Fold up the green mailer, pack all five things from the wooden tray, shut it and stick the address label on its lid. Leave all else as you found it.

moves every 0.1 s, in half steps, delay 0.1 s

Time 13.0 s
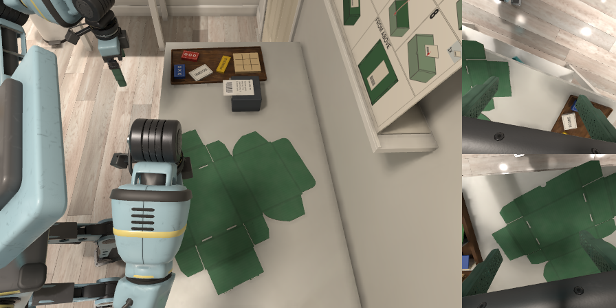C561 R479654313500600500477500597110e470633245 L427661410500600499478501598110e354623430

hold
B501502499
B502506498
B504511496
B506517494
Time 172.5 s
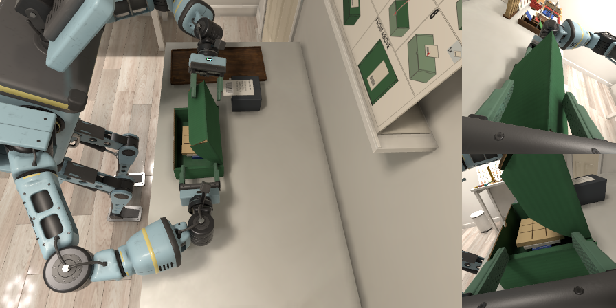C561 R485705355490524597599499511090e421678273 L487677397500540408403477490070e444662511

L454542494507500460500e481474528
L458544495507500460500
L462552495507502462500
L469552496506502466500
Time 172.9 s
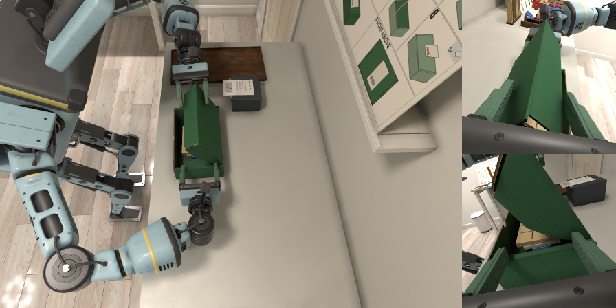C561 R485705355490523597599499511090e421678273 L477685396514541410401509488072e440657517

L481546497506500477500e498446490
L487536498506500487500e501458486
L487530496505502493500e504496491
L487530496505502495500e505538505
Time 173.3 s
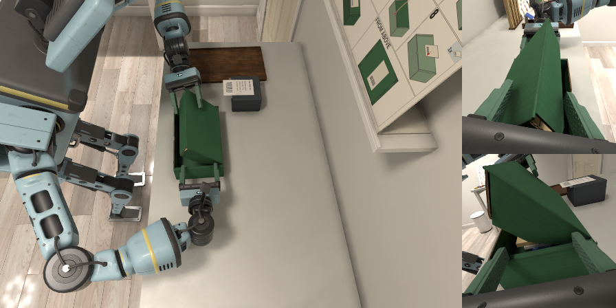C561 R485705355490523597599499511090e421678273 L473691396522539410405528489072e439647516

Re502496500 L489532498505500495500e501560508
L491538498504498491500e501572508
L493542497504498487500e498574509
L481536495502500500500e497554505
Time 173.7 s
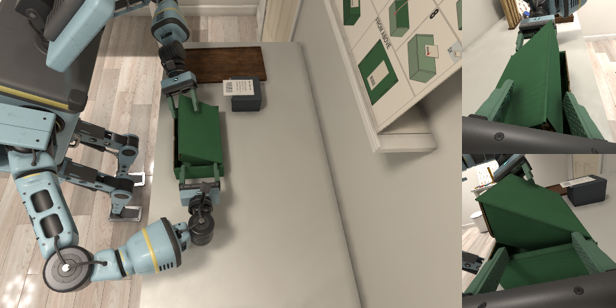C561 R485705355490523597599499511090e421677273 L470696396525538411408537490071e439659519

L464526494500500522500e498524500
L466520494496500535500e502490500
L485520497495500538500e508464488
L497518496496500533500e513434481
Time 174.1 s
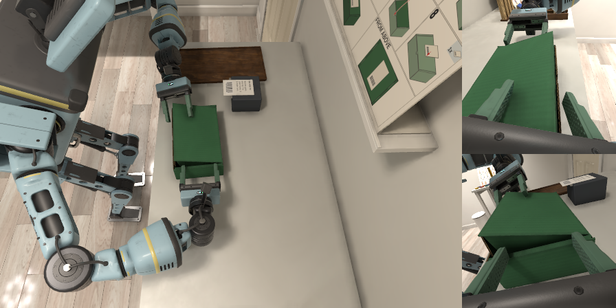C561 R485706355489524597599501511090e421677273 L464701395519540411403523490070e439666520

L501516494497502529500
L501516496497502529500
L510516500496498531500
L511518504498498531500
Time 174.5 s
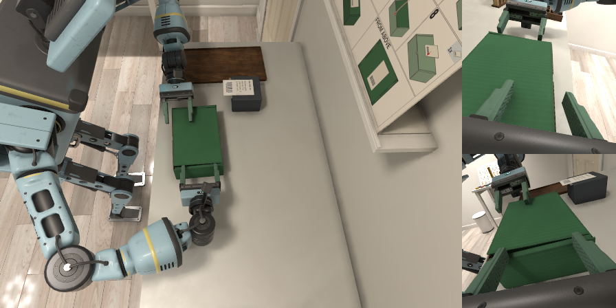C561 R485706355489524596599502511090e421677274 L464704394509541409401500490070e442645511

L503516504500500522500
hold
hold
hold
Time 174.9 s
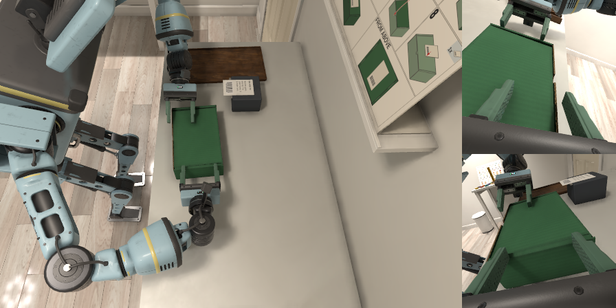C561 R485706355489524596599502511090e421677274 L465705395505540409401489490070e443632501

R500506498 L500484502e491486508
R501492494 L500452502503500504466e479464510
R501474492 L509432504505498495500e472452511
R500458490 L518436509509498484500e469452510
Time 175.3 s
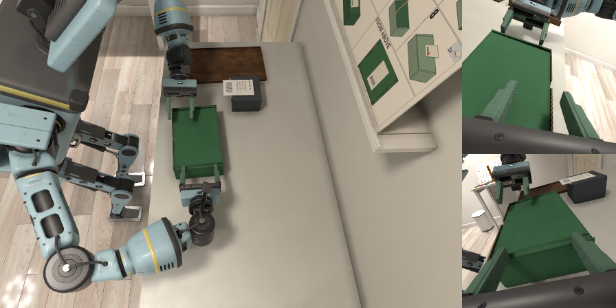C561 R486705354489525596599501511090e421677273 L466698395505542409401489489056e441629502

R506454497 L529454515514498475500e473462509
R510460510498500498460 L540474519517496470500
R517472525492500499460 L547486524518494468500
R521486537487500498460 L548490530518494468500
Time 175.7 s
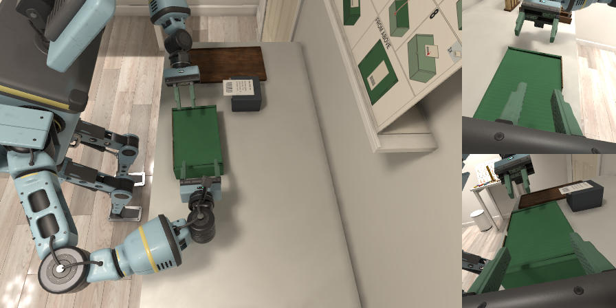C561 R487696355490527596599500510078e421674273 L473690399516549414401509487036e435621504

R523494545487502498460 L551494535521492470500
R523496549487502498472 L554498539521490470500
R523496549487502498500 L552500541521490472500
R525494548487502498500 L554502549521488472500
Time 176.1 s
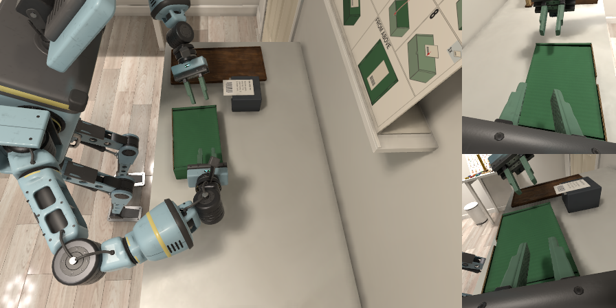C561 R492694364491536593600500510028e428672277 L484689406533555424407534484036e432618505

R523494547488502500500 L555500553524486473500
R523494549488502500500 L553500557526486475500
R523494549487502498500e537480534 L552500562526486477500e493508520
R525494546487500498500e537478534 L551500568524484477500e496524533
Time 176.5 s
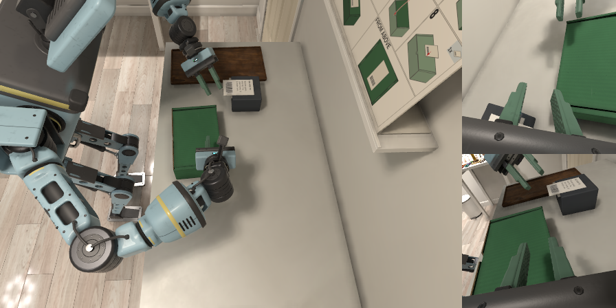C561 R497693375492545589600500509028e436671283 L496689418551559438418555484036e431617507

R525494548487500498500 L549502576527482479500e494524534
R523494549487502498500 L545502579529482480500e494524532
R523494547489502498500 L542502582527482483500e495534538
R523494547489502498500 L538506586528480485500e497548541
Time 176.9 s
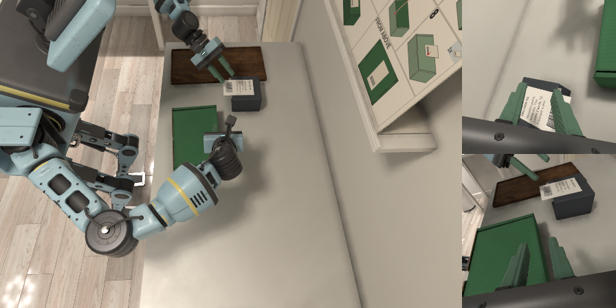C561 R503691385493553585600500508028e444666291 L507689434567560457429570487036e429622514

R523494549487502498500 L535512591528478487500e497554541
R523494547488502500500 L530516596529478491500e497558539
R522494543490502500500 L524520597529478491500e496558535
R519496537490500500500 L522524598529478493500e496556531
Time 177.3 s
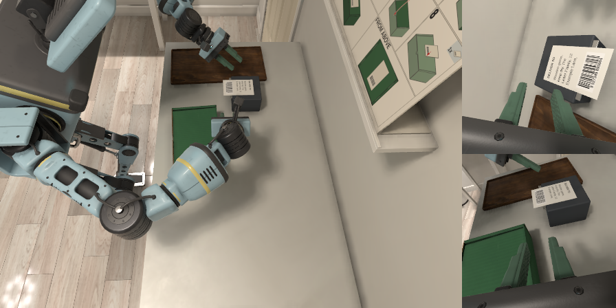C561 R508690395494560580600500507028e451662301 L514691453578560481438578493036e429633523

R516496530491500498500 L518524584525480493500e498544521
R510496523494502499500 L512518565519484494500e498522511
R504498511 L506508533509490496500e498502502
L502502510504496499500e500498500
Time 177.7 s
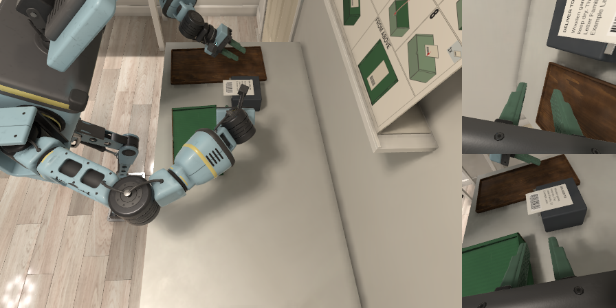C561 R511689401495564576600500507028e455659308 L518696470582558501442582498036e428642528

hold
hold
hold
L500500500
hold
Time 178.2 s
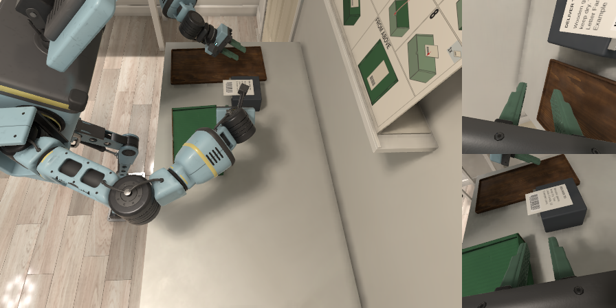C561 R511689401495564576600500506028e455658309 L518696470582558502442582498036e428642528

hold
L498500498
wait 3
B499498500
B496494501
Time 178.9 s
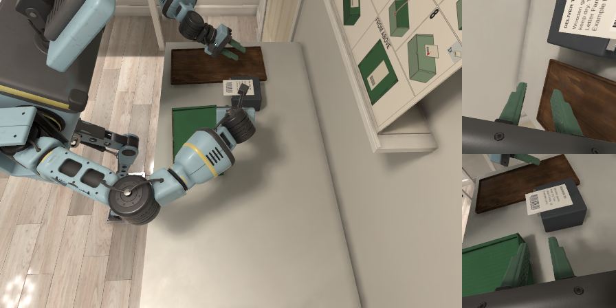C561 R511689401495564576600500506028e455658309 L518696470582558502442582498036e428641528

B491487502
B485480503
B481475504
B479471505
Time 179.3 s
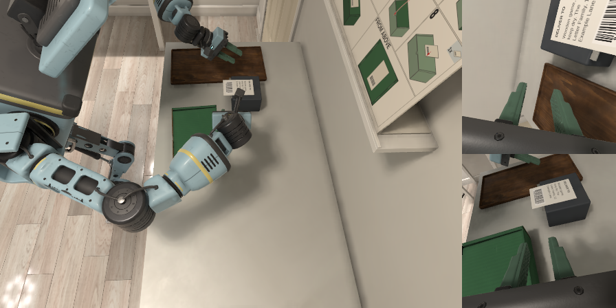C561 R508689397494564576600500507028e453658304 L514696466582558502442582498036e424641523

B477467506
B475466506
B475466506
R500500500 B476467505
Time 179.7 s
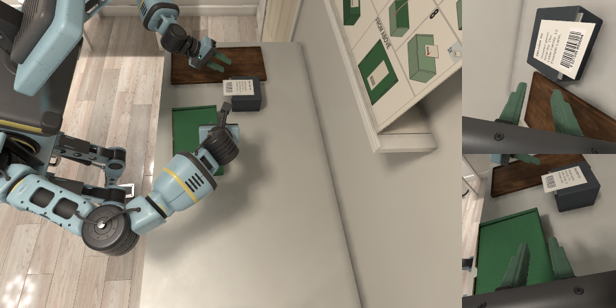C561 R498689383493564576600500509028e445658291 L503696452582558504442582497036e413641510

B479470505
B482474504
B485480503
B489486502
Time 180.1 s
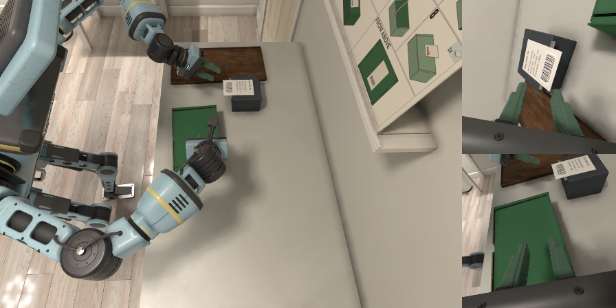C561 R490689371492564576599500510028e439658279 L494696441582558505443582496036e403641497

L501500504 B494493502
hold
hold
R500500502
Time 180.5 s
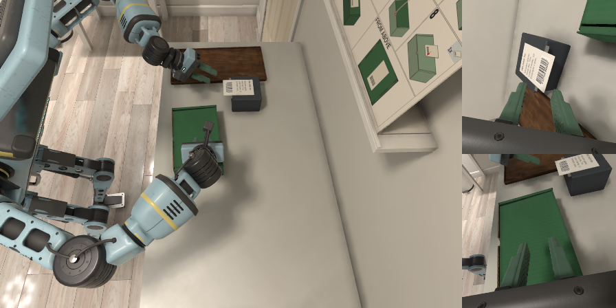C561 R488689369492564576599500511028e436658275 L492696439582558506443582496036e400641493

hold
hold
hold
hold
L508516499
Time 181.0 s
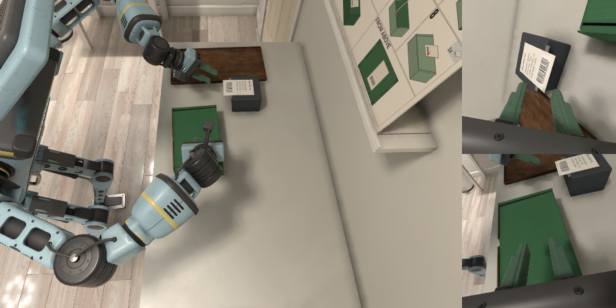C561 R488689370492564576599500511028e437658275 L492696439582558506443582496036e400641493

L520532496500502500500
L532548496
L540552497500502500500
L542540498
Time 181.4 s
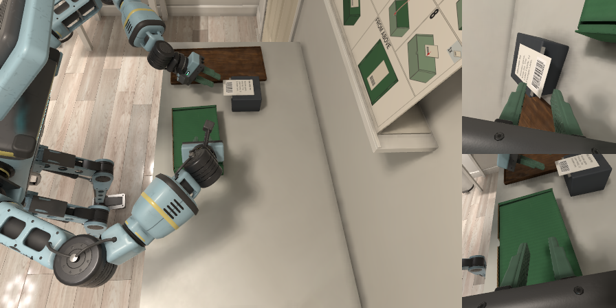C561 R488689370492564576599500511028e437658275 L496702438582558505443582496036e403645492

L539518501500500500464e521506480
L527506501
L516498501
L508496501
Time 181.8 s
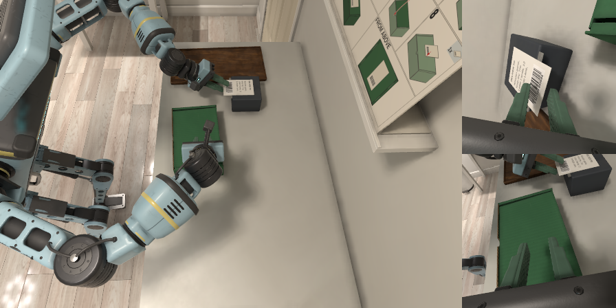C561 R488689370492564576599500511028e437658275 L504707438581558505442582497019e408648487

L504494501
L500510500
L500510500
L502508500
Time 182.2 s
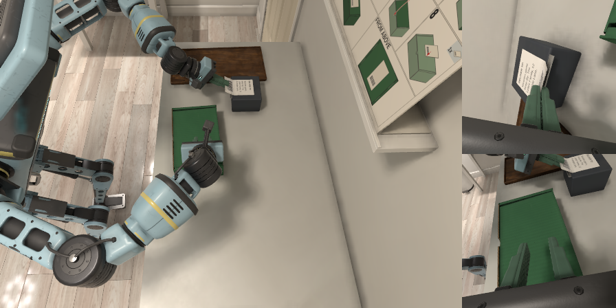C561 R488689369492564576599500511028e437658275 L505704438583556505444583497000e408647487

L502506500
L502504500
L502502502
L506486501
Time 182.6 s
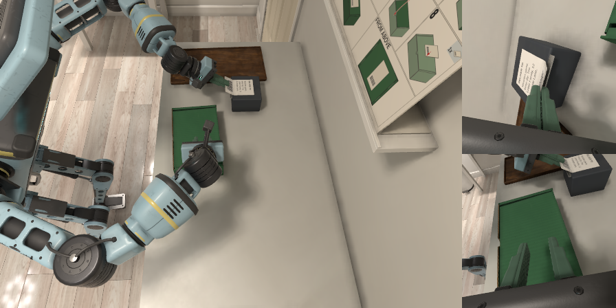C561 R488689370492564576599500511028e437658275 L506704438582557505443582497000e408647487

L513468502500500500500
L520454500
L523454502e502472487
L523448502
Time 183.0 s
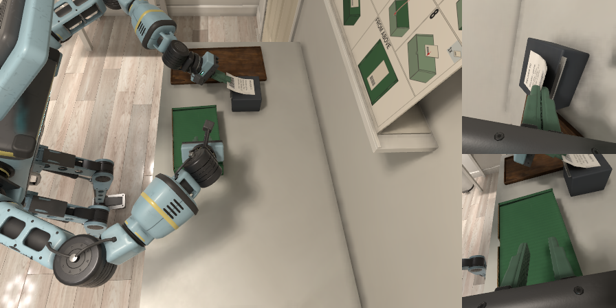C561 R488689370492564576599500511028e436658275 L508699438582557505443582497000e408644486

L525444502
L525440502
L523440502
L514460501
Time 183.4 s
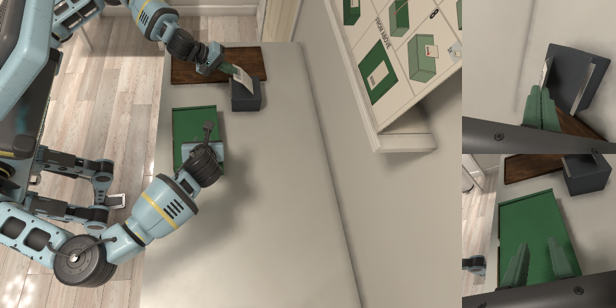C561 R488689370492564576599500511028e437658275 L513687439582558505443582497000e408638483

L504486499
hold
hold
L483500475e497488496
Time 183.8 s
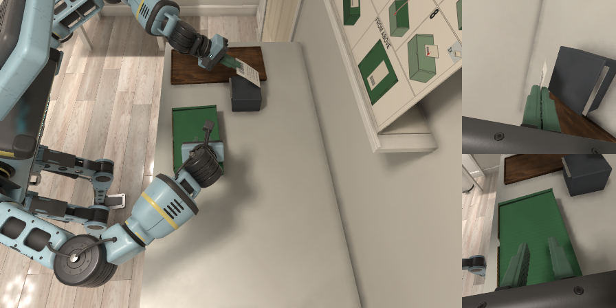C561 R488689370492564576599500511028e437658275 L515682439582557505443582497000e408636482

L464498446500498500500
L449496424500496500500
L444498417
L443500413500496500500e514478465
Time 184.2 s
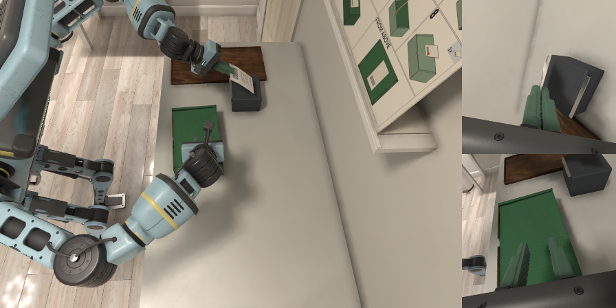C561 R488689370492564576599500511028e436658275 L508681429582557506443582496000e409633479

L441500413500496500500
L441504413500496500500
L441506413500496500500
L444508415e522482441
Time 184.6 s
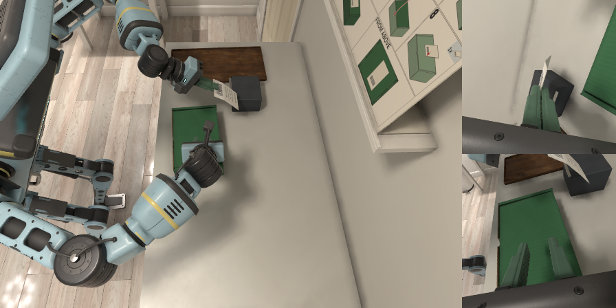C561 R488689370492564576599500511028e437658275 L495681411582557508443582494000e412629471

L444510415500496500500
L442512415500496500500
L444516417500496502500
L457526435
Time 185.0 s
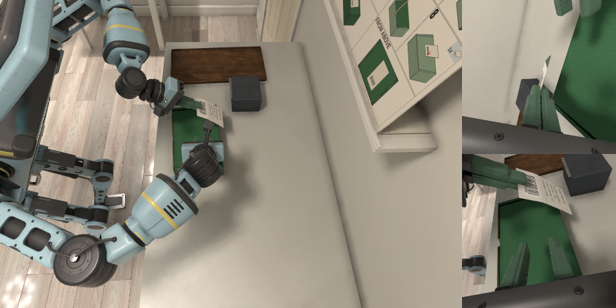C561 R488689370492564576599500511028e437658275 L482683392582557510443582493000e417627458

L472538458500498500500
L487542482
R499502504 L493540495e510516488
R497516519500498500500 L489536498e507512493
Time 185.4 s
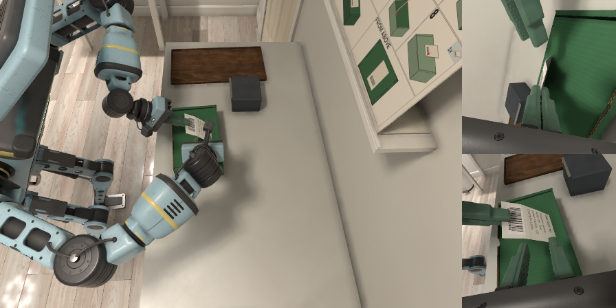C561 R488689370492564576599500511028e437658275 L475690383581557512443582492000e421630448

R494536536500496500500 L481536497e507512493
R490554557500496500500 L479538496
R486560568500496500500 L481536497
R486558566 L486534499
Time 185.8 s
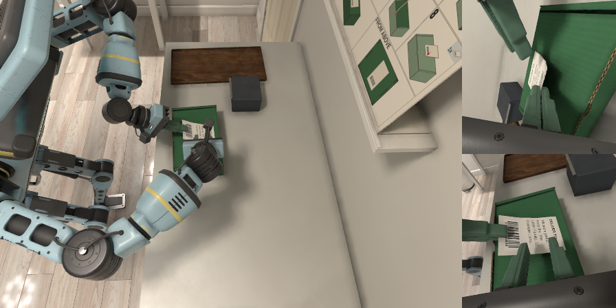C561 R487696377490564576599500513028e439662280 L471698382581557512443582492000e423633446

R489548553 L489526498
R493536530 L494514499
R496530509
R498528500 L500500498
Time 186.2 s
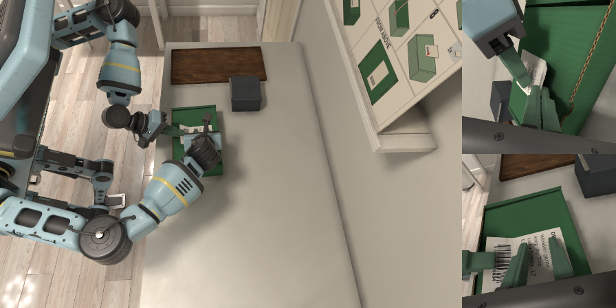C561 R485705388489564576599500514028e441667288 L469704382581557512444582492000e424636444

hold
L500500498
hold
L500500498500502502514
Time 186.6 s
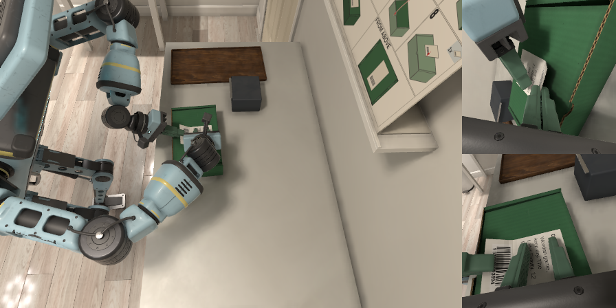C561 R485705389490563577599499514028e441667288 L469704382581557512444582492000e424636444

hold
L500498498
L495494497498500500500
L489490496
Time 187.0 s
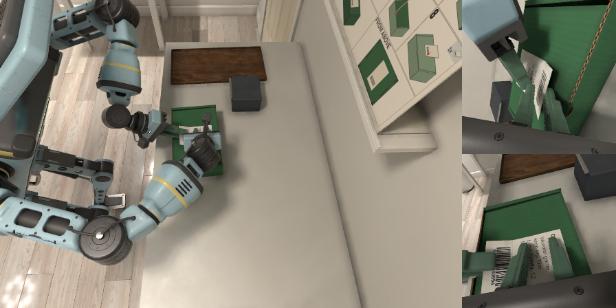C561 R485705389490562577599499514028e441668288 L469704382581557511443582492014e424636445

L475486497
R497526496 L465482500
R497510496 L469470530
R493494495 L479460565502500502526e470460567
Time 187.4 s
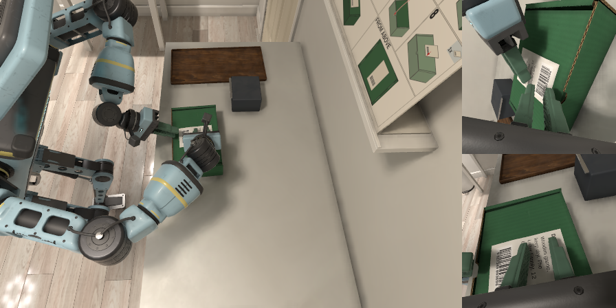C561 R485705388490563577599500514028e441668287 L463700382581557511443582492014e423634445

R468486494 L491460585506506509500e456458592
R446484492 L498466590509510517500e449472607
R450500491 L501466595510512521500e443500620
R471520495 L502468601510512523500e436512618
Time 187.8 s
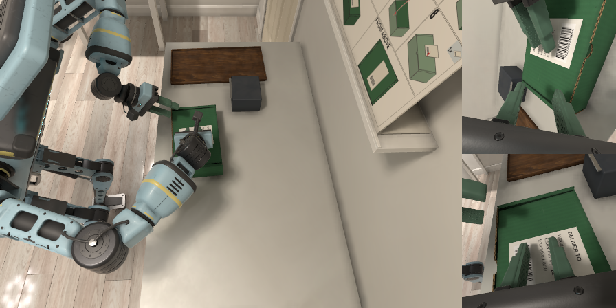C561 R477703387489564576599500514028e439665283 L461692400577563510437577499040e415627463

R489530498 L505468605510512523500e432524614
R498528498 L505468603510512521500e433534600
R498526498 L502474589510512519500e443534576
R499522496 L504482566509510515500e458522548
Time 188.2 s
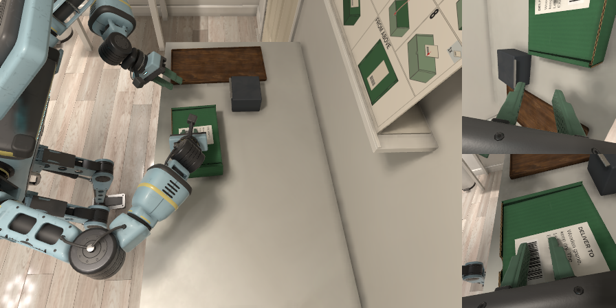C561 R475706387490563577599499514028e439666280 L462684422567574508426566511040e401632488

R500500490 L505490538
R502474479
R506446458e488466470
R510432433500500500512
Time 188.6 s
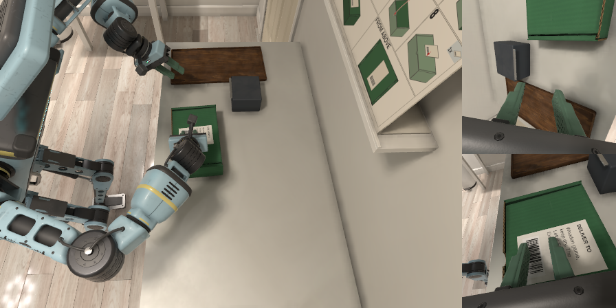C561 R475702384489564576599500514028e438665279 L463683429564577508423562515040e395635495

R511440415
R511448406
R513452404
R513454408
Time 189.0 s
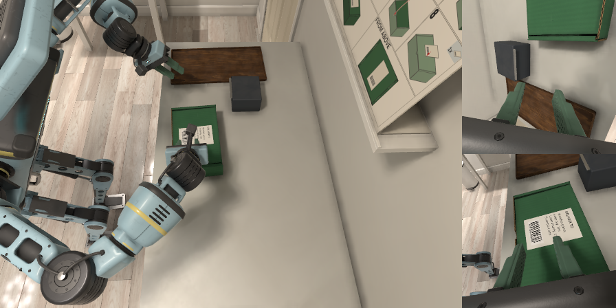C561 R477690365490564576599500513040e433659267 L463683429564576509423562515040e395635495

R512460421e477482466
R507470440
R504484467
L500502500500500502500
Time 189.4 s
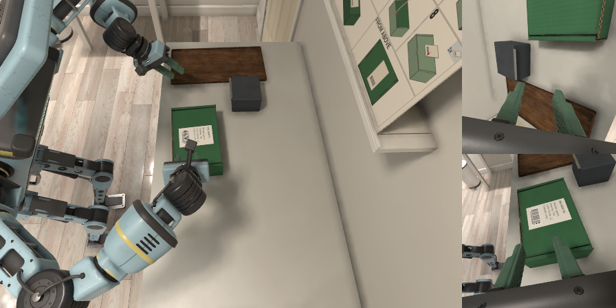C561 R479682350490564576599500513040e427656259 L463683429564576509423562515040e395634495

hold
hold
hold
hold
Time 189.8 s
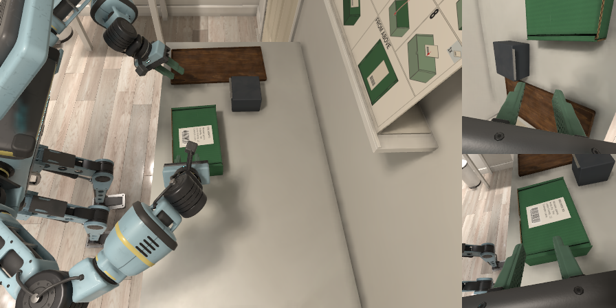C561 R479682349489564576599500514040e426656258 L463683429563577509423562515040e395634494

hold
hold
hold
hold
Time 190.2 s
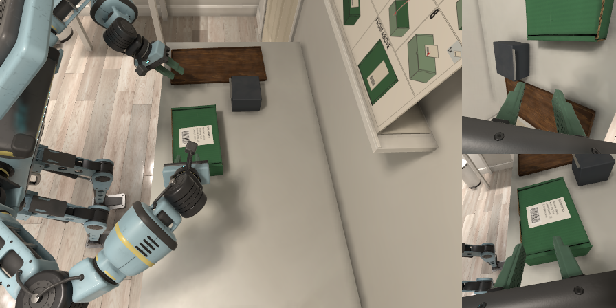C561 R479682349489564576599500514040e427656258 L463683429563577509423562515040e395634494

hold
hold
hold
hold
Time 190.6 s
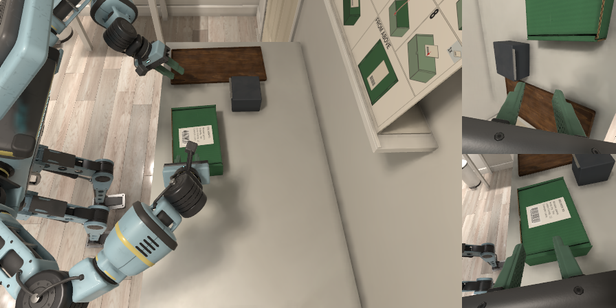C561 R479682349489564576599500514040e426656258 L463683429563577509423562515040e395634494

done
